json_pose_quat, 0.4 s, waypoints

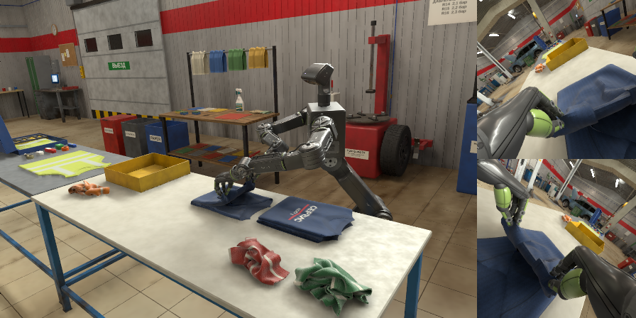R 398 169 106, 26 7 -96, 96 -10 25, 1, tips 16 37 125, 22 53 126, 4 52 126, -13 48 122, -28 49 109. L 510 328 107, 19 -23 -96, -85 45 -27, 0, tips 14 -38 125, 22 -53 126, 3 -54 126, -13 -49 123, -27 -49 109. Base. Camera 221 1843 729, 13 -95 -29, -99 -12 -6
{"right": {"position": [0.398, 0.169, 0.106], "rotation": [0.063, 0.732, 0.668, 0.119], "gripper": 0.001, "thumb": [0.016, 0.037, 0.125], "index": [0.022, 0.053, 0.126], "middle": [0.004, 0.052, 0.126], "ring": [-0.013, 0.048, 0.122], "little": [-0.028, 0.049, 0.109]}, "left": {"position": [0.510, 0.328, 0.107], "rotation": [0.023, -0.504, 0.851, -0.146], "gripper": 0.000, "thumb": [0.014, -0.038, 0.125], "index": [0.022, -0.053, 0.126], "middle": [0.003, -0.054, 0.126], "ring": [-0.013, -0.049, 0.123], "little": [-0.027, -0.049, 0.109]}, "base": [0.000, 0.000, 0.000]}

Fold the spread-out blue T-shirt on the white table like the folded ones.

{"right": {"position": [0.372, 0.186, 0.068], "rotation": [0.077, 0.708, 0.689, 0.139], "gripper": 0.000, "thumb": [0.020, 0.074, 0.105], "index": [0.018, 0.029, 0.115], "middle": [0.005, 0.042, 0.120], "ring": [-0.013, 0.047, 0.122]}, "left": {"position": [0.481, 0.345, 0.071], "rotation": [0.046, -0.504, 0.842, -0.184], "thumb": [0.020, -0.078, 0.105], "index": [0.019, -0.030, 0.115], "middle": [0.005, -0.043, 0.120], "ring": [-0.012, -0.047, 0.122]}}
